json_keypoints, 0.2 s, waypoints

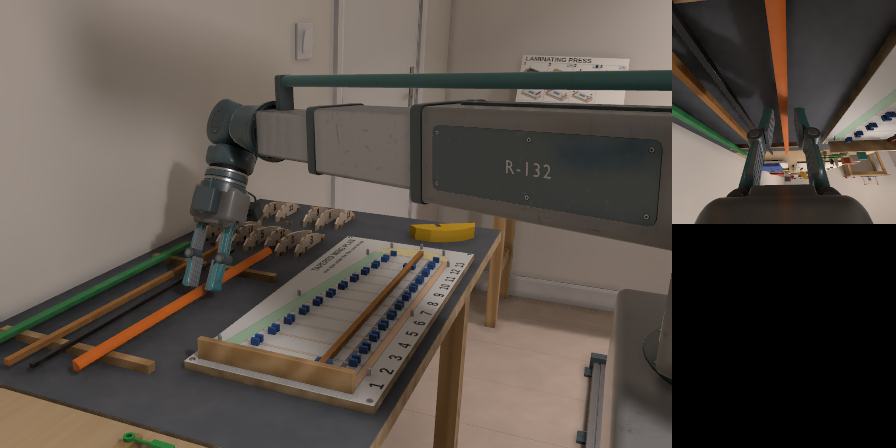R 690 -263 36, 1 44 -90, -100 3 0, 26. Camera 171 502 397, 36 -89 -29, -92 -39 2
{"arm": {"points": [688.4, -315.9, 143.2, 712.9, -263.5, 35.5, 666.8, -262.2, 35.5]}}

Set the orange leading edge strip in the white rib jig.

{"arm": {"points": [687.9, -315.6, 140.3, 699.5, -263.0, 32.6, 679.5, -262.4, 32.6]}}
